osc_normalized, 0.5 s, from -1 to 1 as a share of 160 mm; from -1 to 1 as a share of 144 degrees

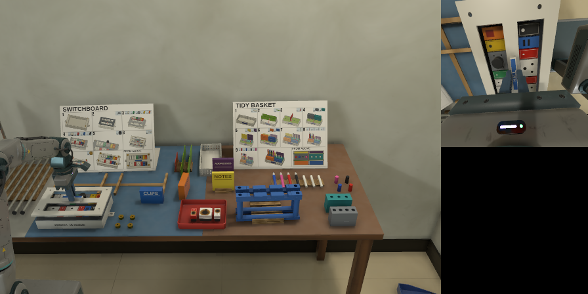R 70 488 94, 1 0 -100, 4 -100 0, 11. Base. Camera 727 -670 1064, -6 84 -54, 100 6 -2

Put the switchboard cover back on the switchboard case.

[0.004, -0.001, -0.045, 0.000, 0.000, 0.000, 1.00, 0.000, 0.000, 0.000]
